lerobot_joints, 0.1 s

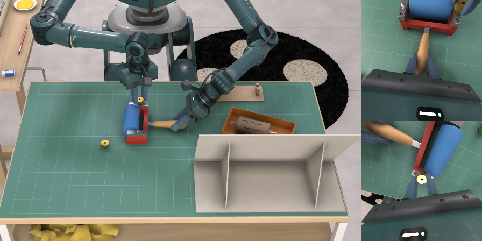R joints 86 24 -87 94 -94 92 -138, 465 -63 70, 1 -1 -100, 46 -89 1, 23. L joints 56 29 -57 79 -89 67 -65, 541 44 19, 6 -69 -72, -98 11 -18, 25. Torso joints 344. Base. Camera 1904 -114 1344, -72 9 -69, 11 99 2
{"right_j1.pos": 85.9, "right_j2.pos": 23.8, "right_j3.pos": -86.7, "right_j4.pos": 93.8, "right_j5.pos": -94.2, "right_j6.pos": 92.3, "right_j7.pos": -137.8, "right_grip.pos": 21, "left_j1.pos": 55.8, "left_j2.pos": 29.1, "left_j3.pos": -56.9, "left_j4.pos": 79.4, "left_j5.pos": -89.4, "left_j6.pos": 67.2, "left_j7.pos": -65.4, "left_grip.pos": 23, "t1.pos": 343.9, "forward.pos": 0.0, "left.pos": 0.0, "turn_left.pos": 0.0}

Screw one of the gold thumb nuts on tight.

{"right_j1.pos": 85.5, "right_j2.pos": 23.7, "right_j3.pos": -86.0, "right_j4.pos": 94.0, "right_j5.pos": -94.6, "right_j6.pos": 92.9, "right_j7.pos": -110.6, "right_grip.pos": 0, "left_j1.pos": 55.7, "left_j2.pos": 29.1, "left_j3.pos": -56.9, "left_j4.pos": 79.6, "left_j5.pos": -89.5, "left_j6.pos": 66.9, "left_j7.pos": -65.3, "left_grip.pos": 0, "t1.pos": 343.9, "forward.pos": 0.1, "left.pos": -0.1, "turn_left.pos": 0.0}
